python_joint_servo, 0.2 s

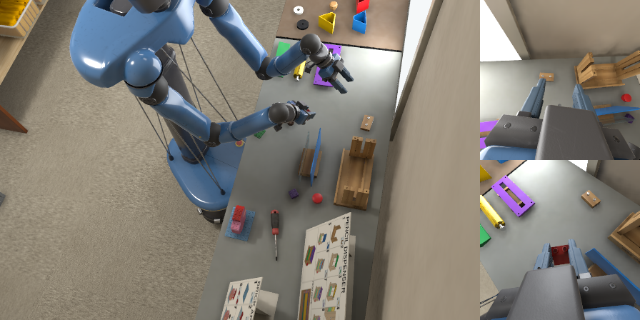R joints -25 19 108 28 -93 -34, 526 108 187, 24 64 -73, 93 -36 0, 30. L joints 0 27 121 0 -104 0, 631 217 296, 68 0 -73, 0 -100 0, 50. Torso joints 616. Base. Camera 936 -798 1779, -31 33 -89, 87 48 -13
right.servo_j([-0.435, 0.338, 1.877, 0.495, -1.619, -0.590])
right.gripper.move(0.030)
left.servo_j([0.003, 0.466, 2.105, 0.004, -1.823, -0.002])
left.gripper.move(0.050)
torso.move(0.616)
base.move(0.000, 0.000, 0.000)

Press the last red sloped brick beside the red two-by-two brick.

right.servo_j([-0.433, 0.337, 1.878, 0.497, -1.620, -0.591])
right.gripper.move(0.000)
left.servo_j([0.001, 0.467, 2.106, 0.001, -1.823, -0.001])
base.move(-0.005, -0.049, 0.011)
